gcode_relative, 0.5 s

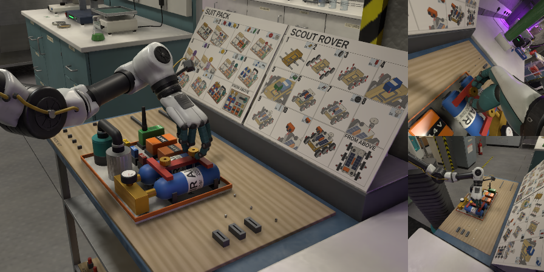R 540 -394 81, 0 0 -100, -23 -97 0, 29, tips 15 25 124, 23 68 125, 6 69 125, -10 41 60, -22 41 54. Base. Camera -265 -833 535, 81 41 -42, 45 -89 0

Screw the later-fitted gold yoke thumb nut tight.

G91 G1 X0.2 Y0.0 Z0.2 A0.4 B-0.2 C56.9 S29.6
M100 (ring) 0.5 -2.1 2.5
M100 (little) 0.6 -1.6 4.8
